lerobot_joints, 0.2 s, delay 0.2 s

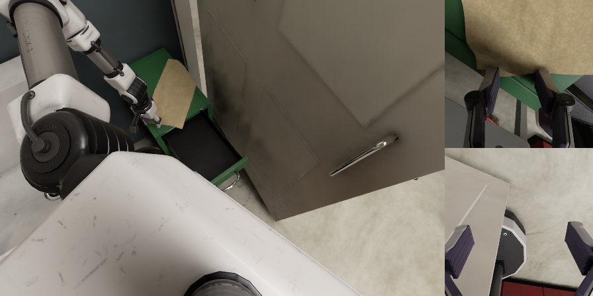R joints 113 0 94 0 -19 0, 563 -248 763, 0 0 -100, 0 -100 0, 96. L joints 105 65 110 -137 -20 96, 282 523 636, 1 2 -100, 37 -93 -2, 43. Torso joints 634. Camera 101 35 1421, 31 23 -92, 60 -80 0
{"right_j1.pos": 113.5, "right_j2.pos": 0.0, "right_j3.pos": 93.9, "right_j4.pos": -0.2, "right_j5.pos": -19.5, "right_j6.pos": 0.1, "right_grip.pos": 100, "left_j1.pos": 105.1, "left_j2.pos": 65.2, "left_j3.pos": 110.3, "left_j4.pos": -137.0, "left_j5.pos": -20.3, "left_j6.pos": 96.0, "left_grip.pos": 45, "t1.pos": 633.7}

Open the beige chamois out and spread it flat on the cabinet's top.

{"right_j1.pos": 113.5, "right_j2.pos": 0.0, "right_j3.pos": 93.9, "right_j4.pos": -0.1, "right_j5.pos": -19.5, "right_j6.pos": 0.1, "right_grip.pos": 100, "left_j1.pos": 105.9, "left_j2.pos": 65.7, "left_j3.pos": 110.2, "left_j4.pos": -132.8, "left_j5.pos": -20.1, "left_j6.pos": 93.4, "left_grip.pos": 42, "t1.pos": 633.4}
